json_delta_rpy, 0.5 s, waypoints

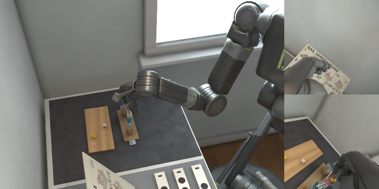R 386 -430 155, 0 0 -100, -23 -97 0, 16, tips 17 25 106, 17 69 108, 7 44 74, -10 40 66, -22 39 59. L 511 106 386, -5 -98 -17, -100 5 1, 96, tips 15 12 123, 21 -106 124, 4 -106 125, -13 -107 122, -28 -104 102. Base. Camera 944 234 1088, -48 -51 -71, -73 69 0

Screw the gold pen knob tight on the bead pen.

{"right": {"position": {"x": -1.1, "y": 0.6, "z": 1.0}, "rotation": {"roll": 0.0, "pitch": -0.1, "yaw": 0.0}, "grip": 0.18, "thumb": {"thumb_x": 0.5, "thumb_y": 0.0, "thumb_z": 0.4}, "index": {"index_x": -0.1, "index_y": 0.2, "index_z": 0.4}, "middle": {"middle_x": 0.0, "middle_y": 0.0, "middle_z": 0.1}, "ring": {"ring_x": 0.0, "ring_y": 0.0, "ring_z": 0.1}, "little": {"little_x": 0.2, "little_y": 0.0, "little_z": 0.0}}, "left": {"position": {"x": -0.3, "y": 0.1, "z": 0.1}}, "base": {"forward": -0.1, "left": 0.5, "turn_left": 0.0}}
